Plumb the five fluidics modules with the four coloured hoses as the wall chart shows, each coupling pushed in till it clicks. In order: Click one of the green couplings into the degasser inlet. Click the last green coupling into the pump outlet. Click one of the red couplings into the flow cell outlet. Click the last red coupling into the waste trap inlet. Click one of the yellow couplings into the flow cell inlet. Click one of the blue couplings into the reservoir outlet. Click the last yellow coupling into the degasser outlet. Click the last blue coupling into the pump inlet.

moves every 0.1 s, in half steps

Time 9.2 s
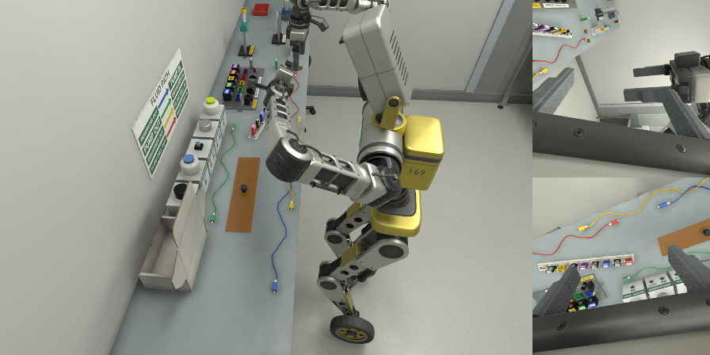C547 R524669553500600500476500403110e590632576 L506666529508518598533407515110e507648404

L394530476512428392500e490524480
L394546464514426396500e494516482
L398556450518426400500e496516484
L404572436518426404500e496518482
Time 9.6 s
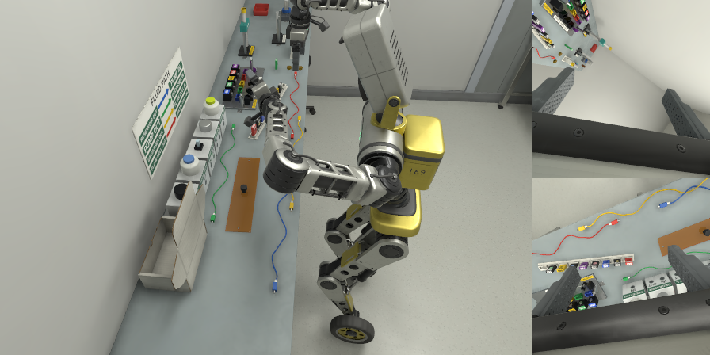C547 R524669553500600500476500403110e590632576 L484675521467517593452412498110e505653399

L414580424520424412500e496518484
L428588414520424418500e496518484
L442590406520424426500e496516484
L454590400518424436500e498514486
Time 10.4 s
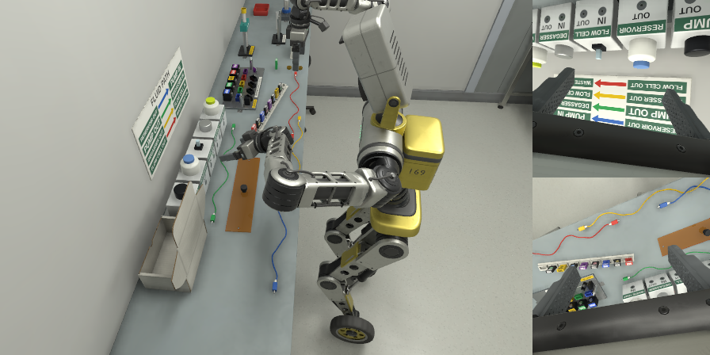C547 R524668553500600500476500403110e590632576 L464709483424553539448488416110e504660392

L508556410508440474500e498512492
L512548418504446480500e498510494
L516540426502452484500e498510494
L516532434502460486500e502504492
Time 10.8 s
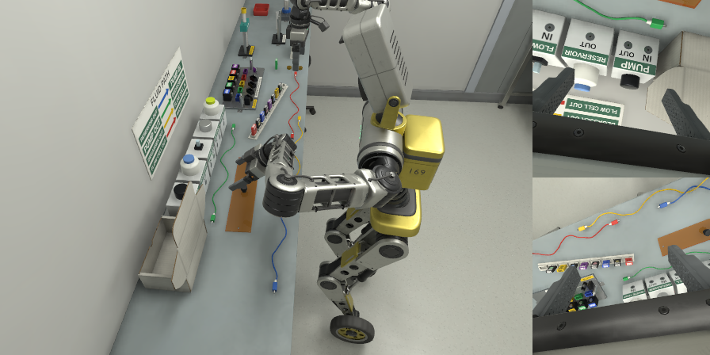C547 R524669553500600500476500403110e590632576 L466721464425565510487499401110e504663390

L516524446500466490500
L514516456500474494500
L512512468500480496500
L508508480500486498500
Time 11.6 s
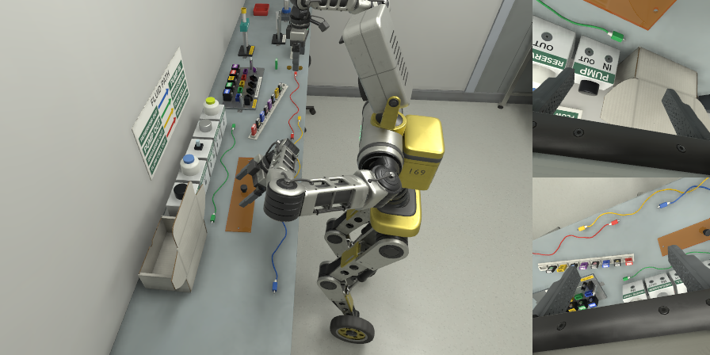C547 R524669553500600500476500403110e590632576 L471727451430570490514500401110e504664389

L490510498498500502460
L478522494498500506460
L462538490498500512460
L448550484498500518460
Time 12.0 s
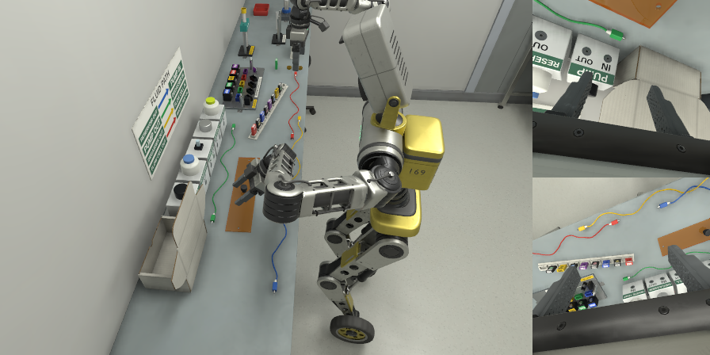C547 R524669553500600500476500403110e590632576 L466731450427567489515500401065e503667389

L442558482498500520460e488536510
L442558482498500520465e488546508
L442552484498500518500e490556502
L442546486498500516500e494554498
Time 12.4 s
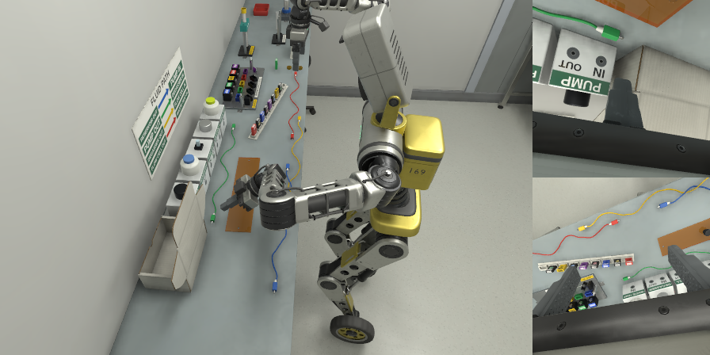C547 R524668553500600500476500403110e590632576 L453744446418556487515500401000e501677390

L444536490498500512500e498552494
L446526492498500506500
L446518494500500504500
L450514496
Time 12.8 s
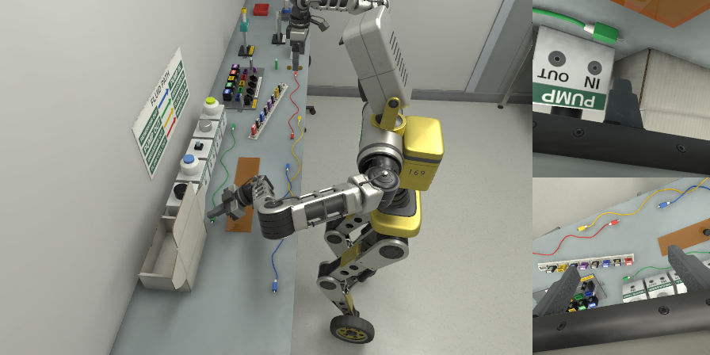C547 R524668553500600500476500403110e590633575 L441750443415550486515499401000e500685390

L458510492
L470506484
L482502478
L492500474
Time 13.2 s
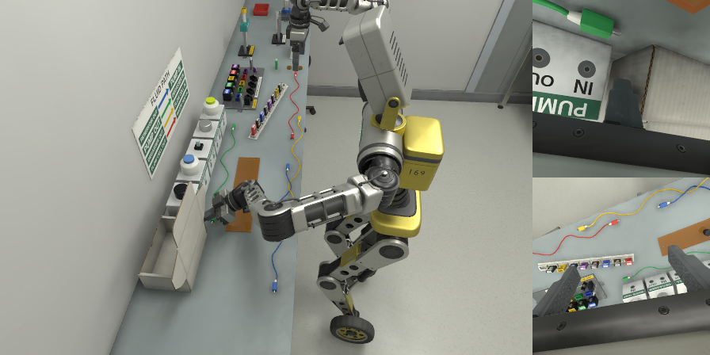C547 R524669553500600500476500403110e590633575 L435751441414550487515500401000e500687389

L496500472
L498500470
L496500464
Re500498500 L494500456e520506462
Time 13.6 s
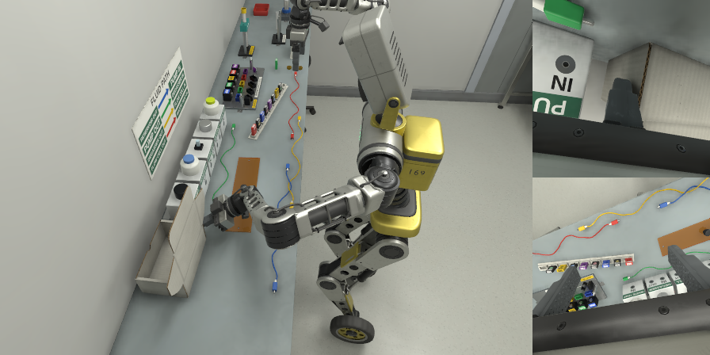C547 R524669553500600500476500403110e590633575 L434752434414550487515500401000e503686383

L494500454e522508460
L494500454e520500464
L494500454
L494500454
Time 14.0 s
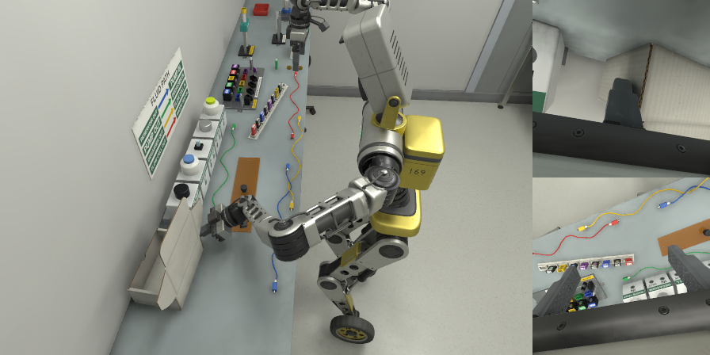C547 R524669553500600500476500403110e590632576 L433751424414550487515500401000e508687375

L496500460
L496500468
L496500482
hold
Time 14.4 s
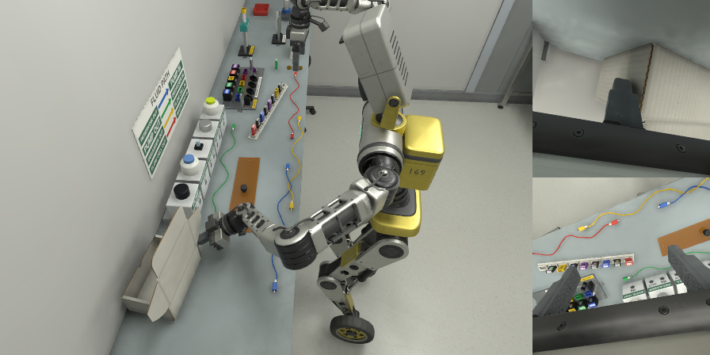C547 R524669553500600500476500403110e590632576 L432751417414550487515500401000e511687371

hold
hold
L514498504
L530492508
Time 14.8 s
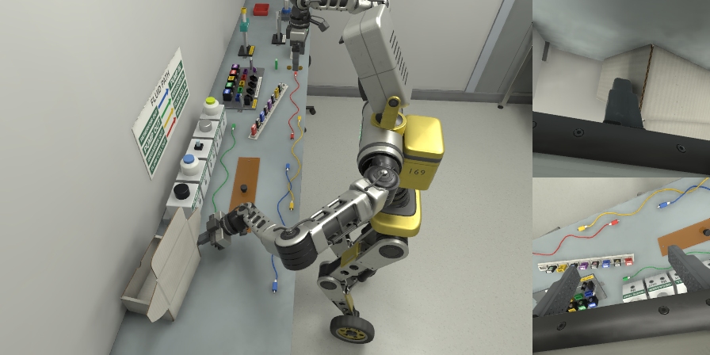C547 R524669553500600500476500403110e590632576 L434751417415550487515500401000e511687371

L546486514500498498500
Re500500500 L554482520502494496532e500490502
L552482528504482492500
L544482536506474488500
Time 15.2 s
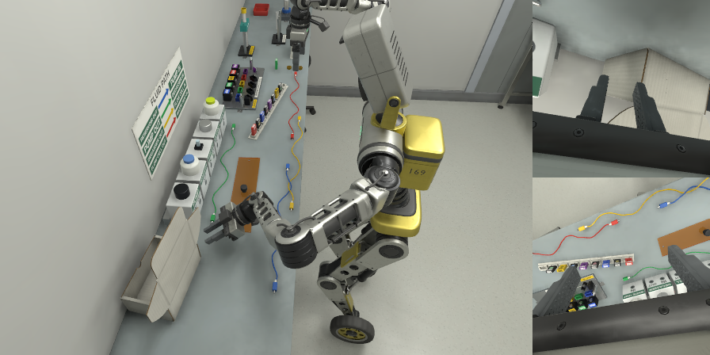C547 R524668553500600500476500403110e590632575 L444747422418554481524501403032e511685371

L532486538508470486500
L522488536508468486500
L518488534508466488500
L516488534510466488500
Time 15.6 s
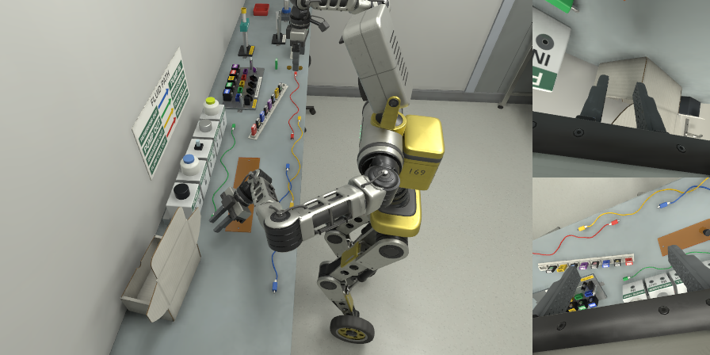C547 R524669553500600500476500403110e590632575 L449744430430563466546504411032e504685382

L514490534512468488500e476494554
L512492534512468490500
L508492534512468490500
L506498534514468490500
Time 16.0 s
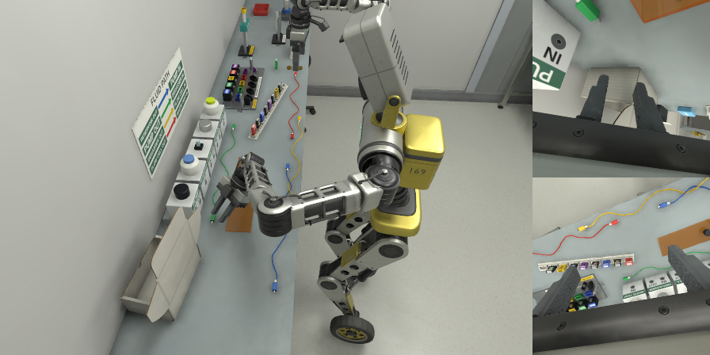C547 R524669553500600500476500403110e590632576 L451743438445572457567507426032e499684392

L504498536514468492500
L502500536514468494500
L498500536516468494500
L496504534516468494500
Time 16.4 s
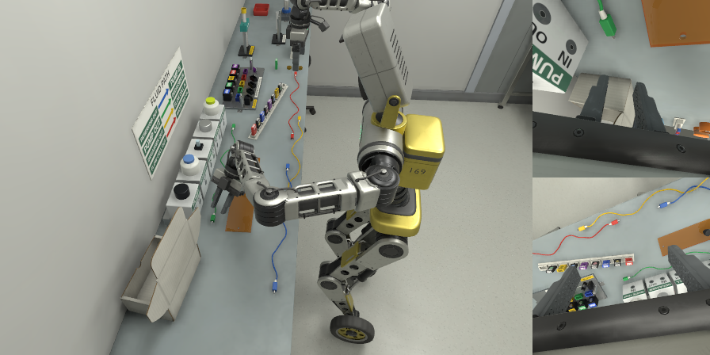C547 R524669553500600500476500403110e590632576 L452743445458578454581510443032e497687402

L494504534516468496500e492504544
L492506534516468498500
L490506536516468498500
L488508536516468498500
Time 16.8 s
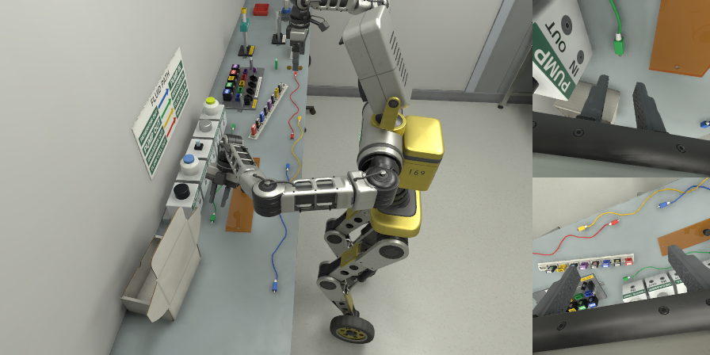C547 R524668553500600500476500403110e590633575 L450744452471585455593514466032e495688411

L486508534516470500500
L488508532514472502500
L492506524510480502500
L494504516506488500500
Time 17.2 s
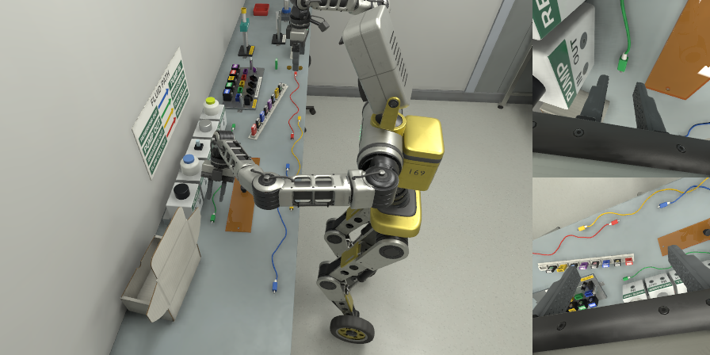C547 R524669553500600500476500403110e590633575 L447746459480589459598516488032e495691419

L496502506504494500500
hold
hold
L500500500
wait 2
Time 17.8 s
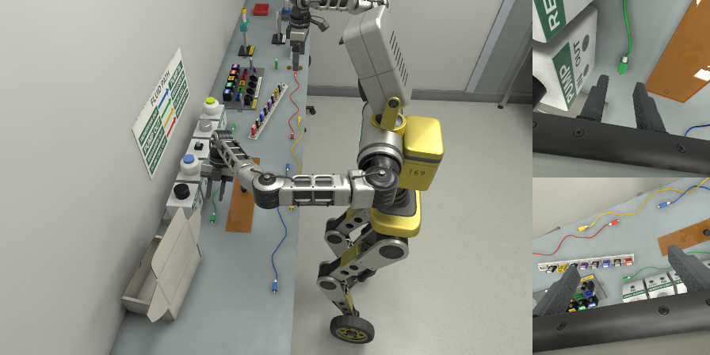C547 R524669553500600500476500403110e590633575 L447746459481590460598517489032e495691420

R502502498498500498500
R506502494496502498500
R508504492494502496500
R510504490492502494500
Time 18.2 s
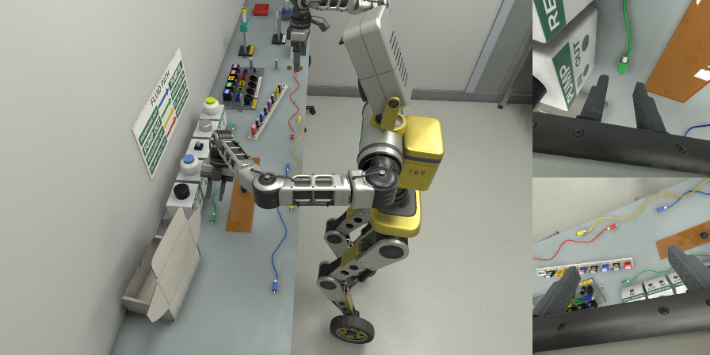C547 R525669551502600496475497403110e590633576 L447746459480590460598517489032e495691420

R512506486490504492500
R514506482488504490500e502496502
R518506480486504490500e504496502
R520504478484506488500e504500502
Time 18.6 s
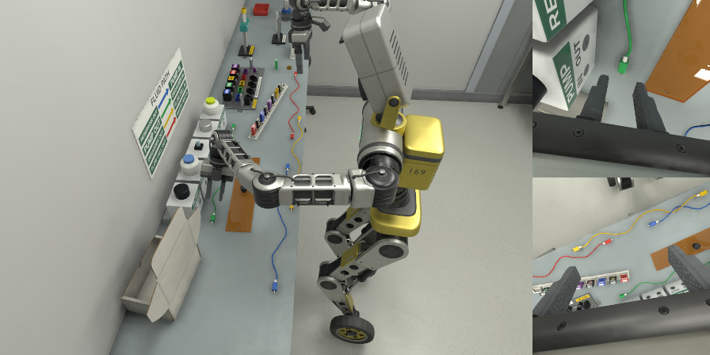C547 R529670548509599487471490405110e590633576 L447746459481590460598517489032e495691420

R522504476480508486500e502504502
R524502474478508484500e502504504
R526500470478506482500e502504504
R528498468476508482500e502502504
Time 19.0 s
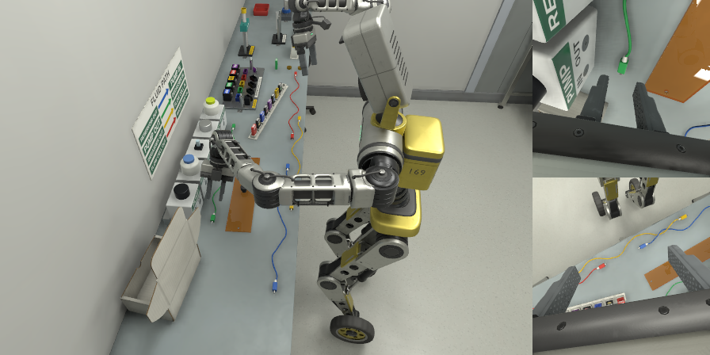C547 R534671542520593471464479409110e591634577 L447746459480590460598517489032e495691420

R528494466474508480500e504504504
R530488466472510478500e504504504
R530484464470510474500e502506504
R530480464470510474500e502506506
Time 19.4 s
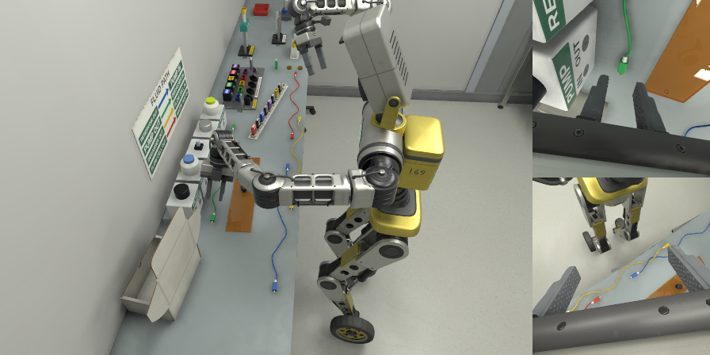C547 R541668534533580450453469418110e592634578 L447746459481590460598517489032e495691420

R530474466468510472500e504506506
R528466466466510470500e504506506
R526460468464510470500e504506506
R524454472462508468500e504506506
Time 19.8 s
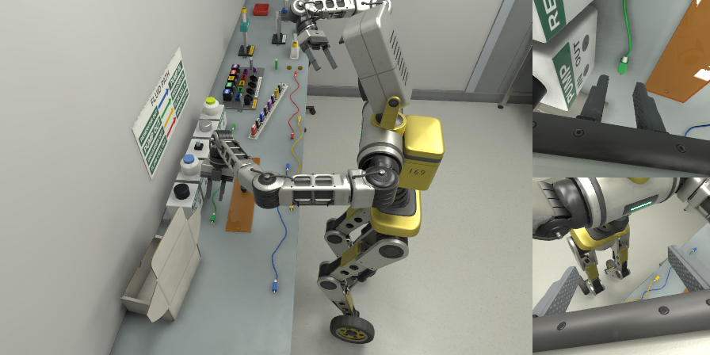C547 R547660527544556430439461431110e593636579 L447746459481590460598517489032e495691420

R520448478460508466500e504506506
R516442482458508464500e504508508
R512434488458508464500e506508508
R508430498456508464500e508508508
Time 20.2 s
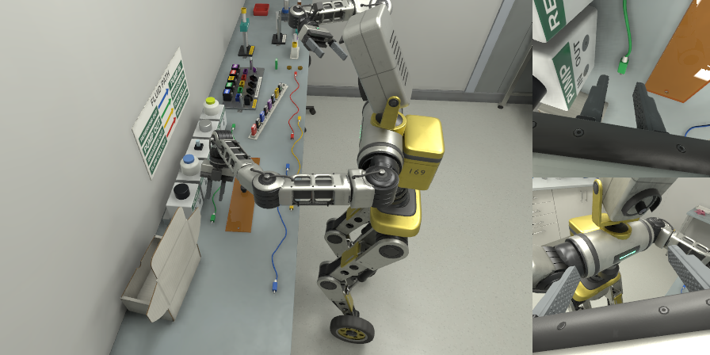C547 R550649524550525417427461445110e594637581 L447746459481590460598517489032e495691420

R502426508454506464500e508508508
R496424518452506462500e506510508
R490424530450506462500e508510508
R486426542448504462500e508512508
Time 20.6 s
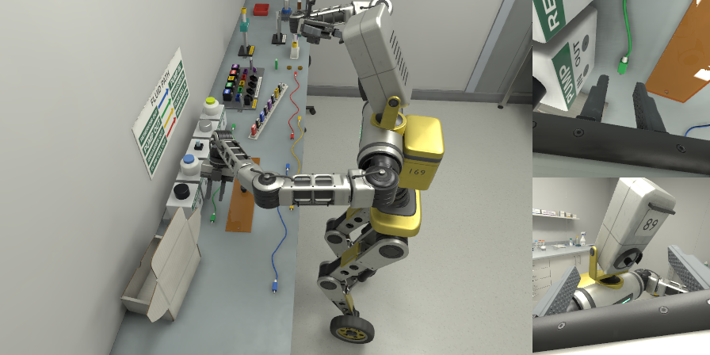C547 R549631529545475414412469463110e596639582 L447746459481590460598517489032e495691420

R476430558444506460500e508512510
R464440576442510458500e512516512
R448458602440514450500e516522516
R430492622440520440500e522532522
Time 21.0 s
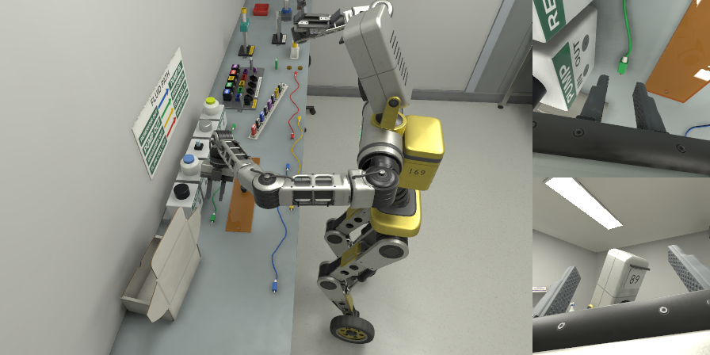C547 R539620547520429432402490481110e598643585 L447746459481590460598517489032e495691420

R416540628448526432500e526540526
R414584616460526426500e528546526
R418620598468520424500e530548524
R426648582472516422500e528550522
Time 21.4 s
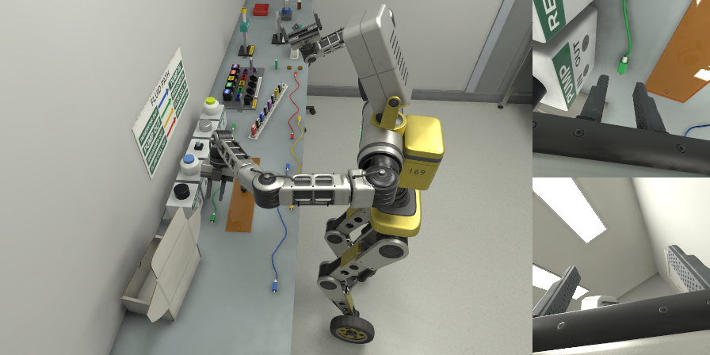C547 R521640571466417456409541494110e604652590 L447746459481590460598517489032e495691420

R436670570472512420500e528552520
R450690556468506418500e526554518
R462706538462500416500e524558516
R470712514454492414500e524560514
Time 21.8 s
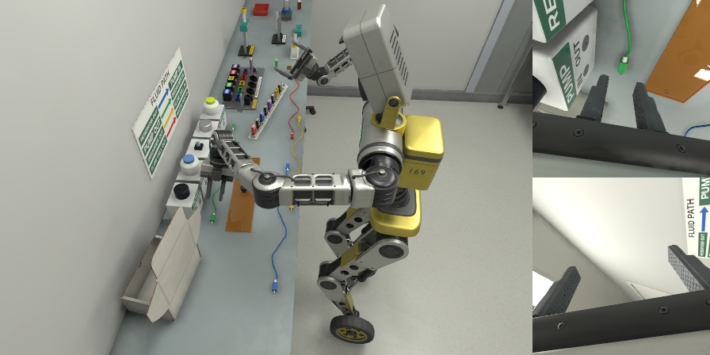C547 R511682581420445475449583479110e609664595 L447746459481590460598517489032e495691420

R474700488448484416500e522560512
R476670468442478422500e518556508
R474632454440476430500e512554504
R468600450440478438500e506548504
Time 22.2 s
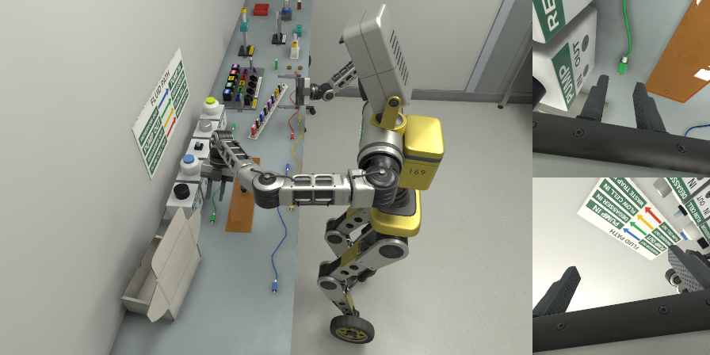C547 R505716573404485475503579439110e613678597 L447746459481590460598517489032e495691420

R466578450442482442500e496546504
R468564450444486444500e494540506
R468554454446490444500
R470548458448496444500
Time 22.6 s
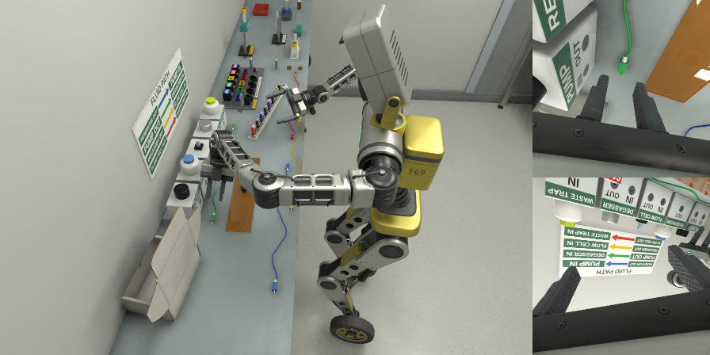C547 R499728564406509467533545417110e612687598 L447746459480590460598517489032e495691420

R474544462450502446500
R478540462454506446500
R482536466456512446500
R486534468460516448500e466516504
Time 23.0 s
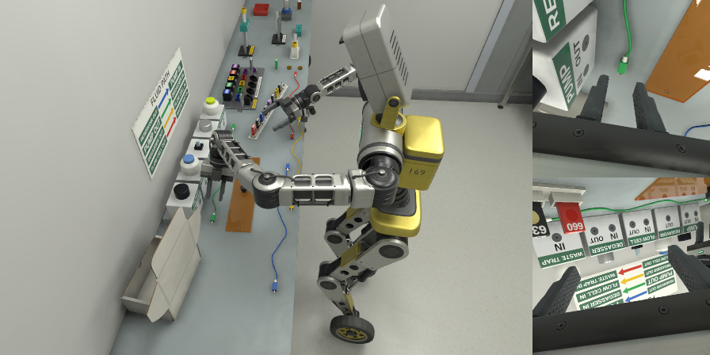C547 R494737555414537463537494407110e607695598 L447746459480590460598517489032e495691420

R490530472464518450500e464508504
R490526476466524448500e458510502
R492524478470528450500e456514500
R494518484476532456500e460512500
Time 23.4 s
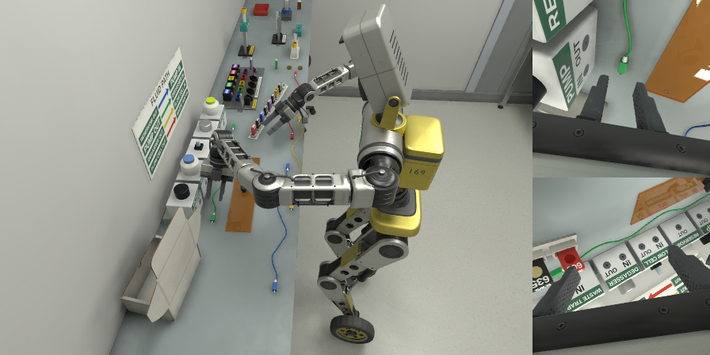C547 R492743550426558467512464408110e598697598 L447746459480590460598517489032e495691420

R498514490480534458500e460506500
R500508496482536462500e460502498
R500502500486538466500e460496498
R502500504490542468500
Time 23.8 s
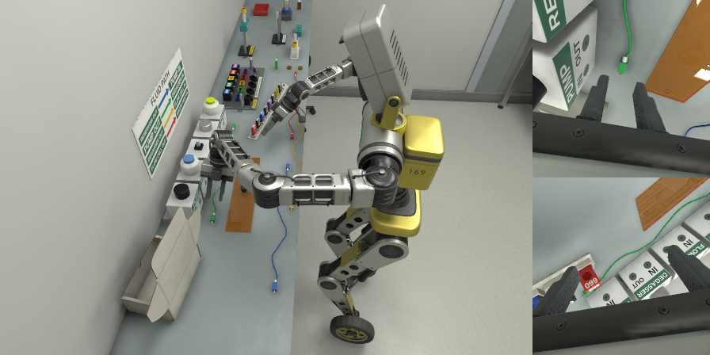C547 R492744549436574479476455414110e590698598 L447746459480590460598517489032e495691420

R502496508494544472500e458494496
R504494510496544476500e460488496
R506490512496544480500e464486496
R508490512496544482500e468488496
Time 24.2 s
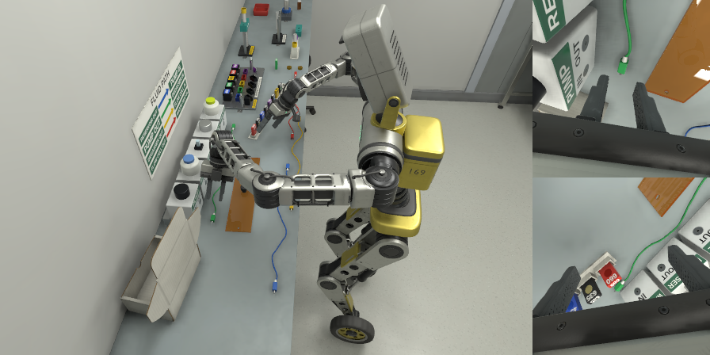C547 R493742552446584496442459429110e581696597 L447746459481590460598517489032e495691420

R508488512498544486500e464486492
R508488512500544488500e468486494
R510488512502542490500e470486494
R512488514502540492500e474484494
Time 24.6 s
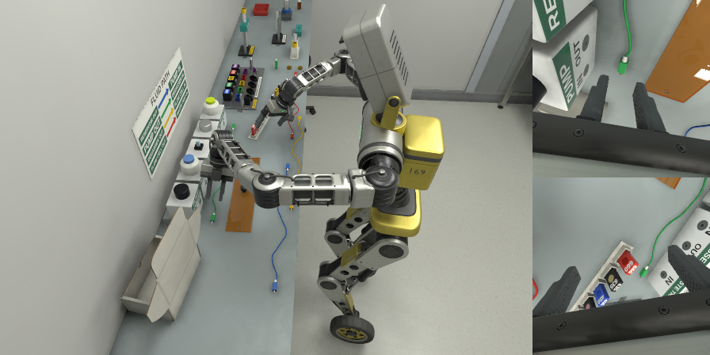C547 R495740554455588512420465452110e575693595 L447746459480590460598517489032e495691420

R512488512502540494500e478482496
R512490510502538496500e476480494
R512490510504534498500e482484496
R514490510504532498500e482488494
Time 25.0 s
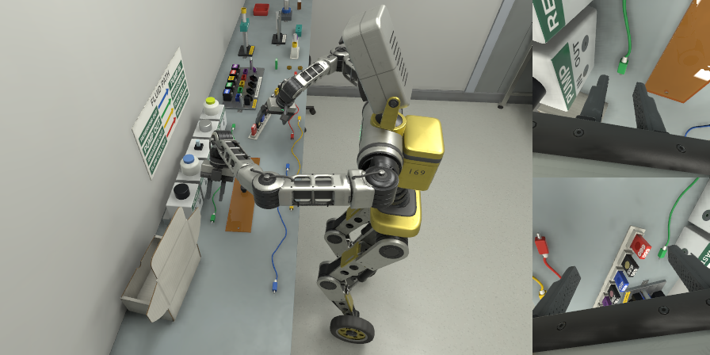C547 R498737557462589526409468475110e570689594 L447746460481590460598517489032e495691420

R512488510504532500500e482484494
R512492510504530500500e486488496
R510492508504526500500e486490496
R510492508504522500500e488492496
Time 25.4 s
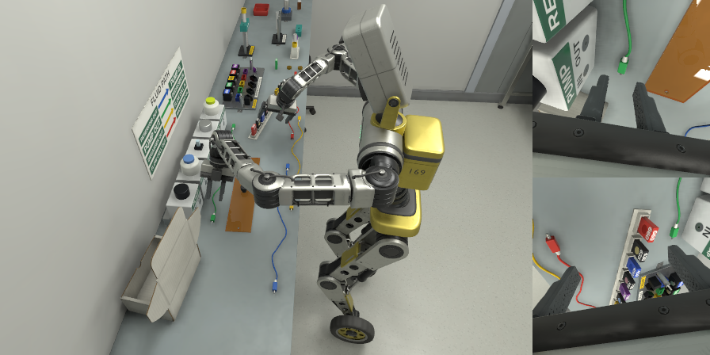C547 R500735559468588536405468494110e566687593 L447746459481590460598517489032e495691420

R510492508504520502500e488490496
R508492506504520502500e490490494
R508494506504516502500e490490494
R506494506504514502500e492494496
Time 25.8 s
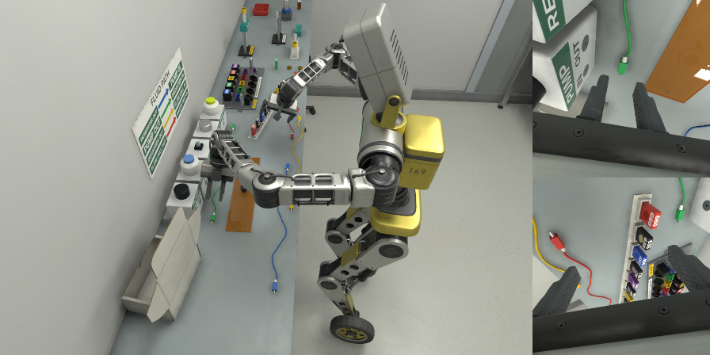C547 R502734560472586542406467505110e564685592 L447746459481590460598517489032e495690420

R506494504504512502500
R504496502502508502500
R502498502502506500500
R502498502
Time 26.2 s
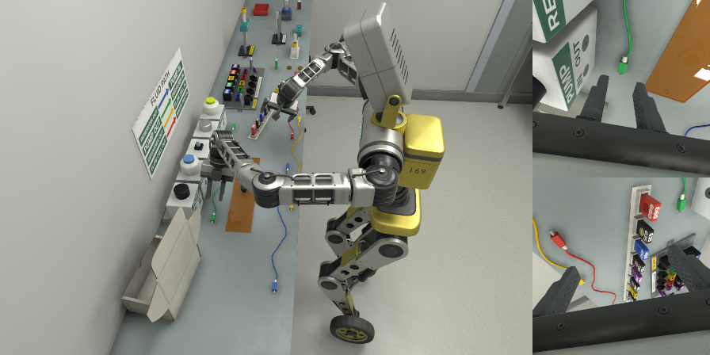C547 R503733561474585546407466511110e563684591 L447746459481590460598517489032e495690420

hold
hold
R486502504500500502460
R468504508500500502460
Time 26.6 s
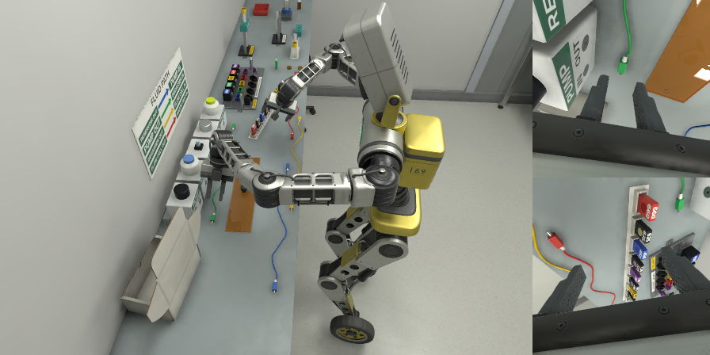C547 R501733561474585546407465511080e563684591 L447746459480590460598517489032e495690420

R444508512500500500460
R422512516500500500462
R408514518
R402516520e448502466
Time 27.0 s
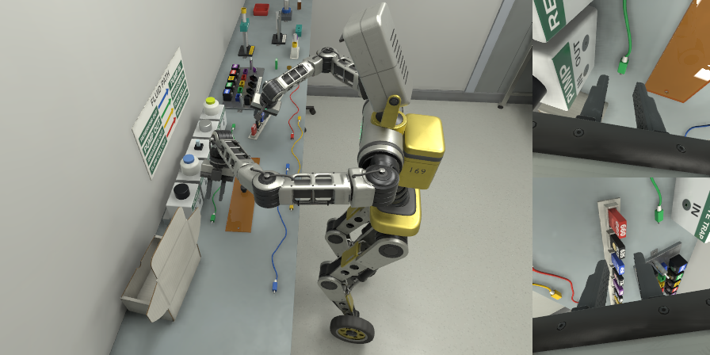C547 R486735564474585546407466511032e555686586 L447746459480590460598517489032e495690420

R400514520e446500460
R402516522e446504456
R412526524
R426534528
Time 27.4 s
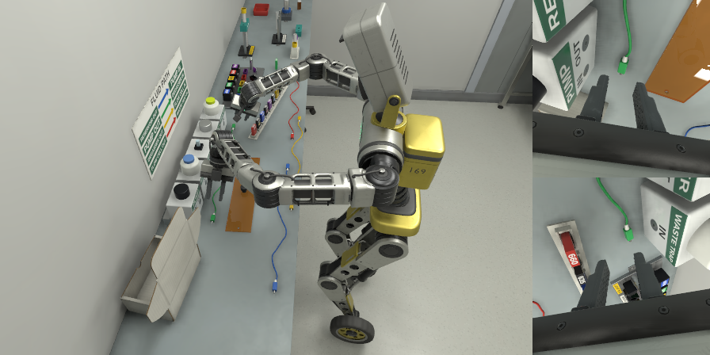C547 R464741569475585546407466511032e544687577 L447746459480590460598517489032e495690420

R452536524
R476530518
R492516510
hold
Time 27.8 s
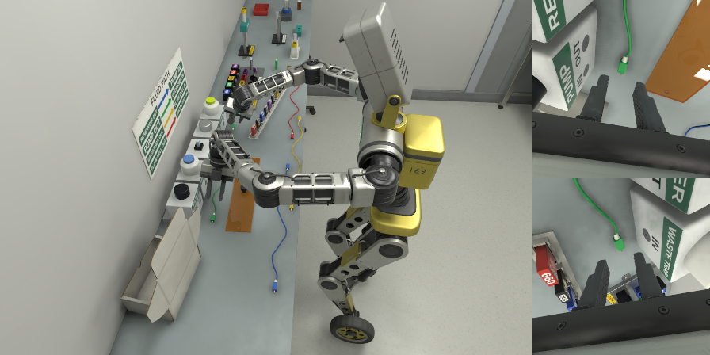C547 R459746572474585546407466511032e540690573 L447746460480590460598517489032e495690420

hold
R498510506500498500490
R496524512
R492544524500496500500
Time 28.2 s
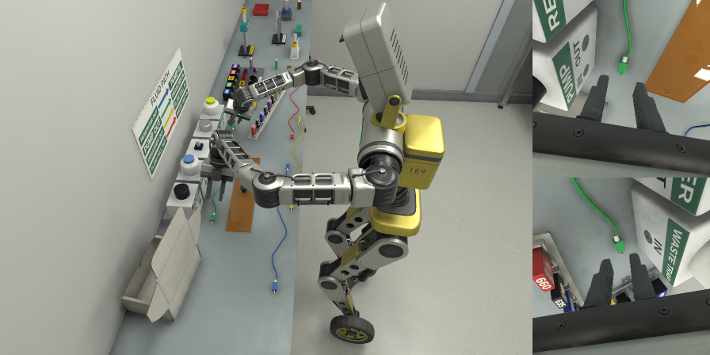C547 R458749574473585545407466510022e540692573 L447746459480590460598517489032e495690420

R488556530500494500500
R488554530
R488544524
R490532516
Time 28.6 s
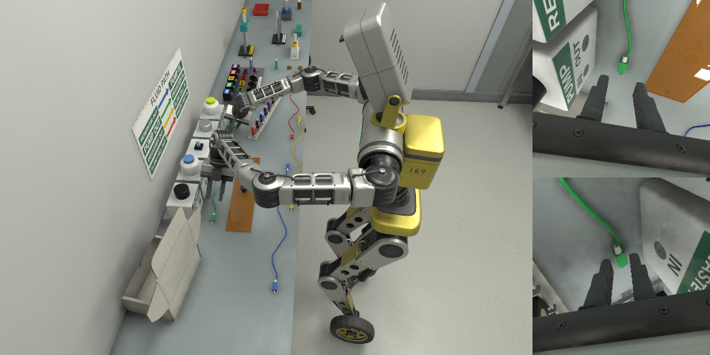C547 R456760580473585545406466508022e540697571 L447746459480590460598517489032e495690420

R494520510
R498510504
Re500494500
hold
